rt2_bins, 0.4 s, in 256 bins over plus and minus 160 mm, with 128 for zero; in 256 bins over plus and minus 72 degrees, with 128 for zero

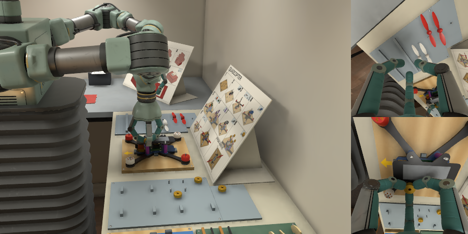R 410 -28 57, 0 0 -100, 90 -43 0, 17, tips 0 -16 131, 15 8 131, -14 8 131. L 448 304 130, 0 0 -100, 100 -5 0, 25, tips 0 21 147, 18 -10 147, -18 -10 146. Base. Camera 364 -1097 572, 12 92 -37, 99 -12 2

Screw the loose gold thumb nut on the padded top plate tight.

0 128 128 128 128 128 42 251 128 128 128 128 128 128 128 128 128 128 128 128 128 128 128 209 128 128 128 128 128 128 128 128 128 128 128 128
